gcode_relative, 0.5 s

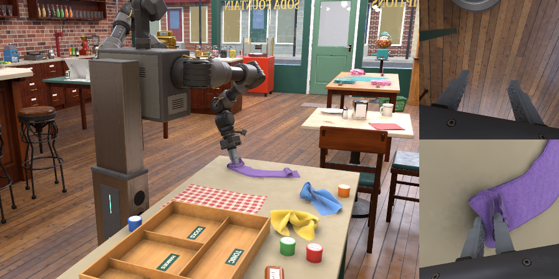R 413 -221 25, -15 -39 -91, -31 -85 42, 15. L 412 238 248, 0 0 -100, -7 100 0, 59. Base. Camera -1203 -1214 657, 79 56 -26, 58 -82 0

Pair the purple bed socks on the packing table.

T1 G91 G1 X0.0 Y1.4 Z-0.9 A3.9 B-1.6 C-0.1 S31.5
